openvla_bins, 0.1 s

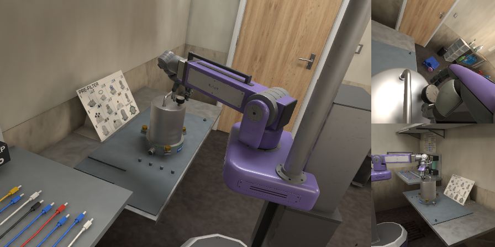R -24 -126 1325, -15 87 47, 85 -13 52, 54, tips 15 13 122, 23 82 123, 6 82 123, -9 31 77, -18 33 68. Base. Camera 1555, 14 -86 -49

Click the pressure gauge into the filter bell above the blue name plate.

133 119 127 128 128 128 148 128 128 128 128 128 128 128 128 128 128 128 128 129 128 130 128 128 128
